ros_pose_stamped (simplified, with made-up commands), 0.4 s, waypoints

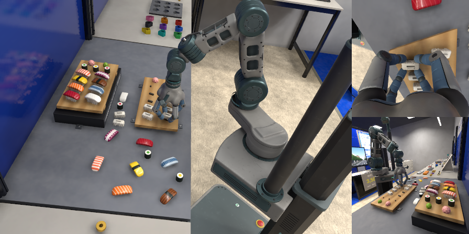R 434 130 859, 0 0 -100, 93 -38 0, 36, tips 0 -27 157, 26 0 157, 0 28 157, -27 0 157. Base. Camera -125 830 1660, 44 -60 -67, -72 -68 13
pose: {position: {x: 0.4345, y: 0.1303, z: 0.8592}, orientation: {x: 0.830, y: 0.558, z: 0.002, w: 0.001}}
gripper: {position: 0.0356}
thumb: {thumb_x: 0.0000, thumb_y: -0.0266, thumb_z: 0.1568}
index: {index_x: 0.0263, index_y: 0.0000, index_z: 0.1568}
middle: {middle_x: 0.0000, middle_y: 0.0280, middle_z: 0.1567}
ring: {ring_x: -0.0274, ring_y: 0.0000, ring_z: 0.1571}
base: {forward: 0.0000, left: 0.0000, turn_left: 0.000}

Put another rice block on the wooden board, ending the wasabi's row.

pose: {position: {x: 0.4331, y: 0.1318, z: 0.8492}, orientation: {x: 0.831, y: 0.556, z: 0.003, w: 0.001}}
gripper: {position: 0.0206}
thumb: {thumb_x: 0.0000, thumb_y: -0.0194, thumb_z: 0.1543}
index: {index_x: 0.0163, index_y: 0.0000, index_z: 0.1530}
middle: {middle_x: -0.0010, middle_y: 0.0170, middle_z: 0.1527}
ring: {ring_x: -0.0154, ring_y: 0.0000, ring_z: 0.1528}
